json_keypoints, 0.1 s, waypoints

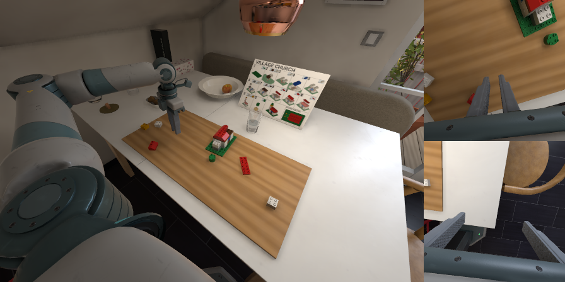R 420 -310 331, 0 0 -100, 0 -100 0, 128. L 457 529 117, 0 0 -100, -19 -98 0, 20. Base. Head 38 43. Camera 118 52 576, 57 45 -69, 62 -78 0
{"right": {"points": [420.2, -309.7, 451.0, 419.9, -235.7, 331.1, 419.9, -383.7, 331.0]}, "left": {"points": [456.5, 528.9, 237.2, 453.0, 508.7, 117.3, 460.5, 548.4, 117.2]}, "base": [0.0, 0.0, 0.000], "head": [0.671, 0.755]}

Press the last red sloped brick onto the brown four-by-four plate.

{"right": {"points": [419.7, -310.7, 450.9, 419.5, -236.7, 330.9, 419.5, -384.7, 330.9]}, "left": {"points": [396.6, 600.5, 210.9, 402.7, 583.0, 90.9, 389.8, 618.1, 90.9]}, "base": [-0.8, 0.0, 0.000], "head": [0.656, 0.755]}
